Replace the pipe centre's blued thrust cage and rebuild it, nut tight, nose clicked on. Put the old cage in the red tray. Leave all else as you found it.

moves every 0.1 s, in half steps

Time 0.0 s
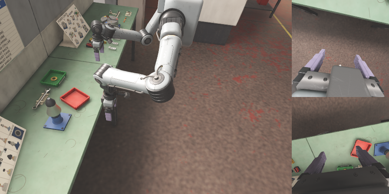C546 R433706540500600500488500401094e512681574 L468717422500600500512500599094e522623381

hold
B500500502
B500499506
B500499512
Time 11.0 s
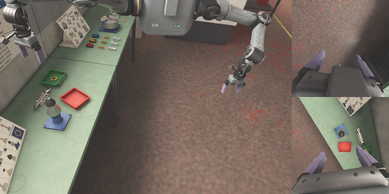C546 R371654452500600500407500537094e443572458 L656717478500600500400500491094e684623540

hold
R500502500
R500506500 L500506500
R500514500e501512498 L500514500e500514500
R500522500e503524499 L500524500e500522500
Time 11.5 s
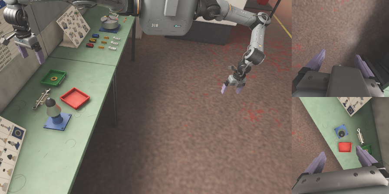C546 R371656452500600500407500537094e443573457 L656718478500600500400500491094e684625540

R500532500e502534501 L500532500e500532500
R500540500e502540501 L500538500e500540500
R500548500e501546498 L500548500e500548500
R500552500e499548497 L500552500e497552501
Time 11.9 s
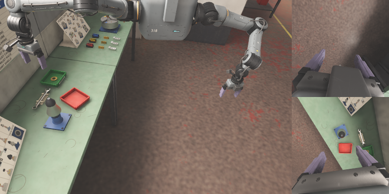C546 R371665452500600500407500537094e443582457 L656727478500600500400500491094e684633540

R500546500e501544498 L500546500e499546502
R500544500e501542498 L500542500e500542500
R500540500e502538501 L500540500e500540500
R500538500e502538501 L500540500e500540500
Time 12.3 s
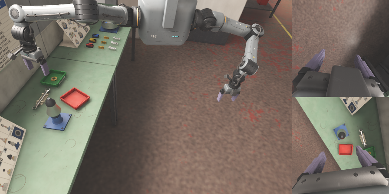C546 R371674452500600500407500537094e443591457 L656736478500600500400500491094e684644540

R500540500e501542498 L500540500e500540500
R498540499e501540498 L500538500e500540500
R498538499e500536500 L500536500e500538500
R500532500e502534501 L500534500e501532498
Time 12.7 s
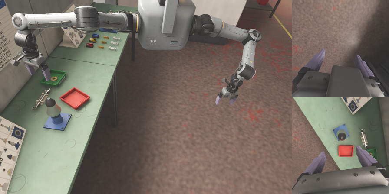C546 R371683452500600500407500537094e443600457 L656746478500600500400500491094e684652540

R500536500e503536499 L500538500e501536498
R500538500e503538499 L500538500e500538500
R500536500e502538501 L500536500e500538500
R500540500e502540501 L500540500e500542500
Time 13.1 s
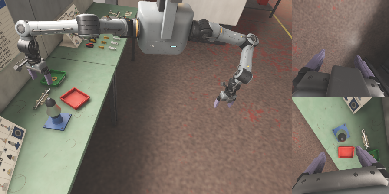C546 R371691452500600500407500538094e443608457 L656754478500600500400500491094e684660540

R500544500e501542498 L500542500e500542500
R500538500e501538498 L500538500e500538500
R500534500e502536501 L501536498e500536500
R500538500e502538501 L500538500e501538498
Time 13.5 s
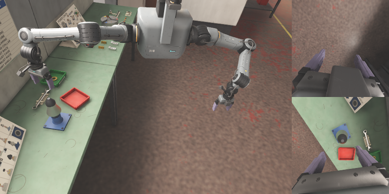C546 R371700452500600500407500537094e443617457 L656763478500600500400500491094e684669540

R500542500e503542499 L500540500e500540500
R500540500e501540498 L500540500e500540500
R500538500e501538498 L500538500e500538500
R500534500e502536501 L500534500e500534500
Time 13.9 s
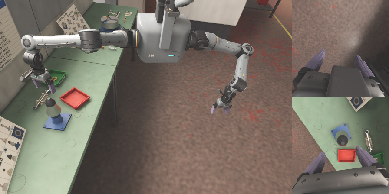C546 R371708452500600500407500537094e443626457 L656770478500600500400500491094e684678540

R500528500e502532504 L500528500e503528499
R500518500e502524504 L500520500e501518498
R500510500 L500510500
hold
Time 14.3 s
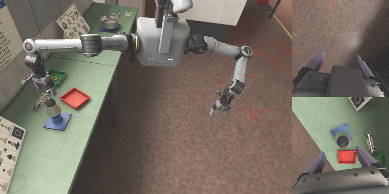C546 R371713452500600500407500537094e443631458 L656776478500600500400500491094e684682540

hold
hold
hold
R491524503500500500484e490498508
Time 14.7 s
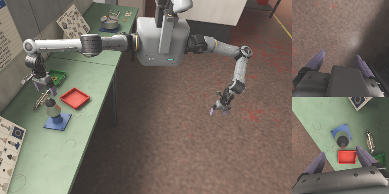C546 R371714452500600500407500537094e443631458 L656776478500600500400500491094e684682540

R481550506e478498514
R487568505e477508509
R494574501e486524495
R500572500
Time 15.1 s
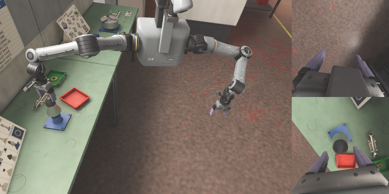C546 R368729453501600500407501537078e439633459 L656776478500600500400500491094e684682540

R500564500
R500548500
R500532500
R500516500
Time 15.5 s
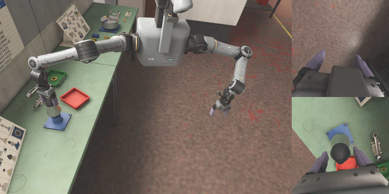C546 R368738453501600500407500537078e437640457 L656776478500600500400500491094e684682540

hold
hold
R500500500500500500460
R500500500500500500460
R500500500500500500460
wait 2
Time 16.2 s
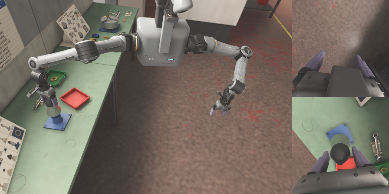C546 R368738453500600500407500537064e437640457 L656776478500600500400500491094e684682540

R500500500500500500460
R500500500500500500490
R500500500500500500490
R500500500500500500490
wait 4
R500492500
R500482500
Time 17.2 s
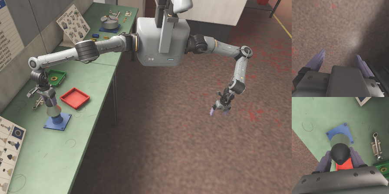C546 R368738453500600500407500537056e437640457 L656776478500600500400500491094e684682540

R498472499
R498470499
R501462503
R502454508
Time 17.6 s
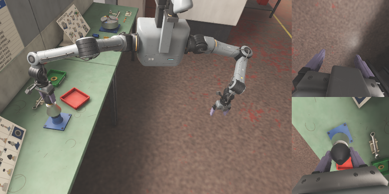C546 R368730453500600500407500537056e438636458 L656776478500600500400500491094e684682540

R502466533
R502486557
R504498566
R503502556
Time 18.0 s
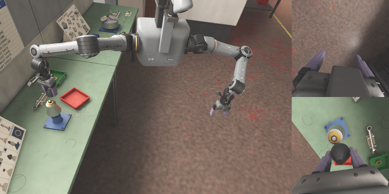C546 R369727465500600500407500538056e439633459 L656776478500600500400500491094e684682540

R500502532
hold
R500498500
hold
R496498502
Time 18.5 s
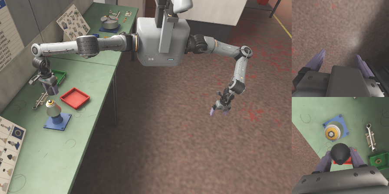C546 R369728467500600500407500537056e439634459 L656776478500600500400500491094e684682540

R479500520
R460504538
R446512550
R442522557
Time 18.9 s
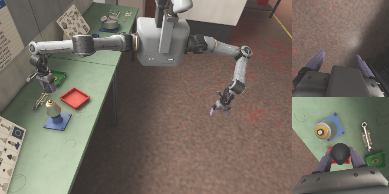C546 R362729474501600500407501537056e431636463 L656776478500600500400500491094e684682540

R447534556
R453546550
R461558543
R468566539
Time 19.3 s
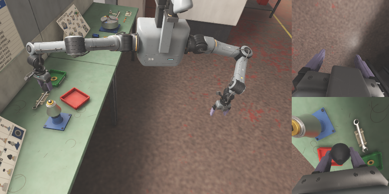C546 R352737485501600500407501537056e419643471 L656776478500600500400500491094e684682540

R480564530
R486552520
R494528508
hold
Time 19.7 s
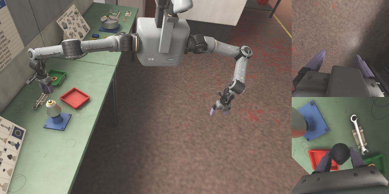C546 R348751491501600500407500537056e413650474 L656776478500600500400500491094e684682540

R500498500
hold
hold
hold
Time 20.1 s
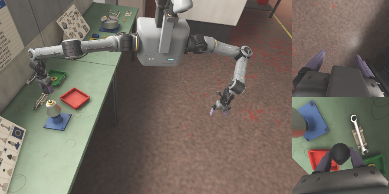C546 R348751491500600500407500537056e413650474 L656776478500600500400500491094e684682540

R500502500 L500504500
R500512500e502508501 L500514500e500514500
R500528500e502524501 L500528500e500530500
R500540500e500538500 L497542501e500542500
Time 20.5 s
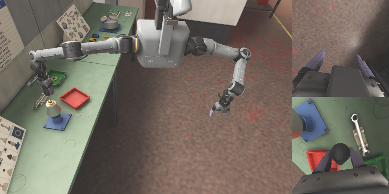C546 R348755491500600500407500537056e413653474 L656780478500600500400500491094e684686540

R498550499e498544499 L498552499e497552501
R498544499e500540500 L500544500e499546502
R500538500e501538498 L500538500e500540500
R500536500e501536498 L500538500e500538500
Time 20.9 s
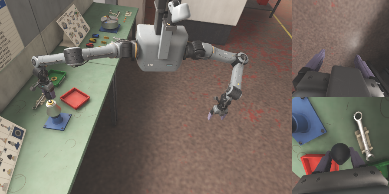C546 R348765490500600500407500537056e413662474 L656790478500600500400500491094e684696540

R498532499e501534498 L500536500e500534500
R497530501e501532498 L500534500e500532500
R499530502e503530499 L498530499e501530498
R500534500e503534499 L498534499e501536498
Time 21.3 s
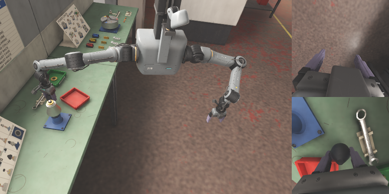C546 R348773491500600500407500538056e413669474 L656798478500600500400500491094e684703540

R500536500e503538499 L500538500e500538500
R500528500e504534498 L500530500e503530499
R500514500e504522498 L500516500
Re500508500
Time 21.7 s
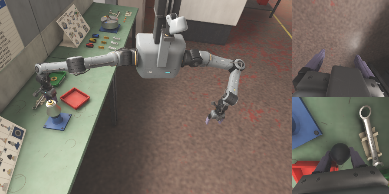C546 R348778491500600500407500537056e414677474 L656803478500600500400500491094e684710540

R498500499
hold
hold
R500500500
R500508500
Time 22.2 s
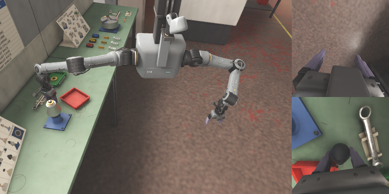C546 R348778491500600500407500537056e413677474 L656803478500600500400500491094e684710540

R500518500
R500522500
R500520500
R500520500
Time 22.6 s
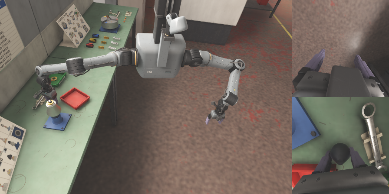C546 R348783491500600500407500538056e412679475 L656803478500600500400500491094e684710540

R500520500499500502517
R500512500
hold
hold
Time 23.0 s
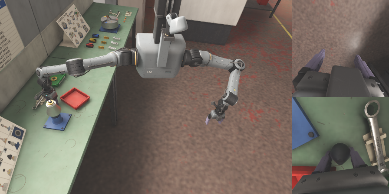C546 R348785490500600500407500537056e412681475 L656803478500600500400500491094e684710540

R500502500
hold
hold
hold
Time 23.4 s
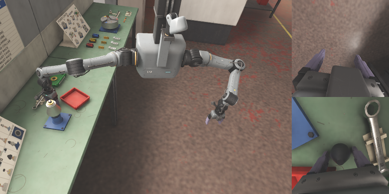C546 R348785490500600500407500538073e412681475 L656803478500600500400500491094e684710540

R500470500
R498440499
R496430499
R495436504501504498467
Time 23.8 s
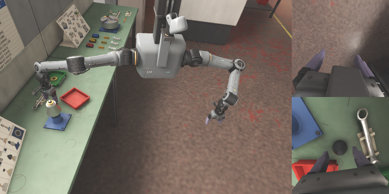C546 R347773491500600500407500538073e414675474 L656803478500600500400500491094e684710540

R494454505501528498500
R491474506500552500500
R490490508500562500500
R487496508500564500500
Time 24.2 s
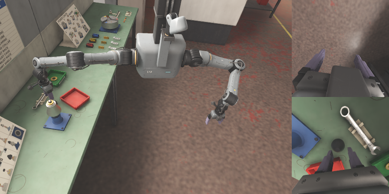C546 R345768492500600500429500570040e414670477 L656803478500600500400500491094e684710540

R486498510500562500500
R483500510500562500500
R486500510500564500500
R486500510500564500500
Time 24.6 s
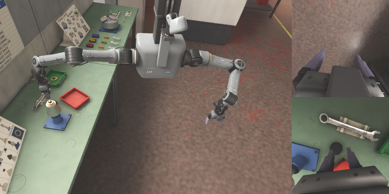C546 R342768494500600500470500595040e411667482 L656803478500600500400500491094e684710540

R486500510500562500500
R486500510502562501500
R484500509502564501500
R484502509500564500500
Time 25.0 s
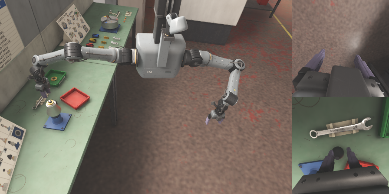C546 R339768496500600500518500598040e408664488 L656803478500600500400500491094e684710540

R486500510500564500500
R486498510500564500500 L500500500
R486500510500562500500
R486502510500562500500
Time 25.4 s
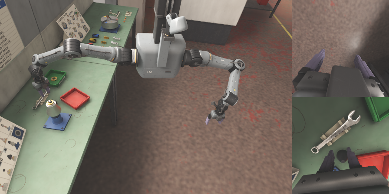C546 R336768499500600500562500578040e406663494 L656803478500600500400500491094e684710540

R486500510500564500500
R486500510502564501500
R486500510502562501500
R484500509500562500500
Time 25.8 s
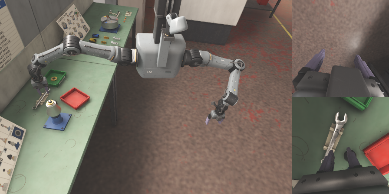C546 R333768501500600500592500540040e404662500 L656803477500600500400500491094e684710540

R484500509500564500500
R483502510500562500500
R483508510500558500500e489518512
R481514514500550500500e489524509
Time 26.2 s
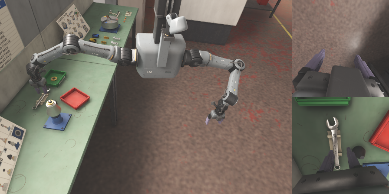C546 R329769503500600500600500495040e402663505 L656803478500600500400500491094e684710540

R478524519500530500500e484532516
R474528516e484540513
R485520511e490528508
R495508504
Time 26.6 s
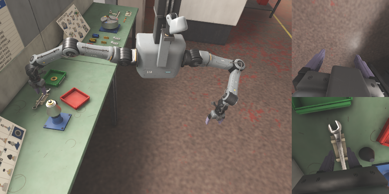C546 R325774506501600500599499487040e399670508 L656803478500600500400500491094e684710540

hold
hold
R498518499
R498538499502500501500
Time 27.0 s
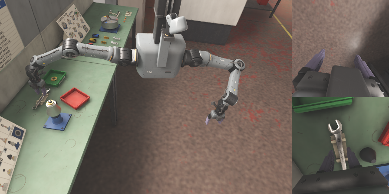C546 R325775506500600500599500487040e398672508 L656803478500600500400500491094e684710540

R500542500
R500534500
R500528500499498502500
R500522500
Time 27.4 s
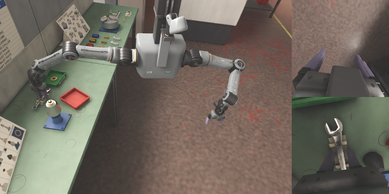C546 R325784506500600500599500487040e397677508 L656803478500600500400500491094e684710540

hold
hold
R499500502
R499500502500500500460
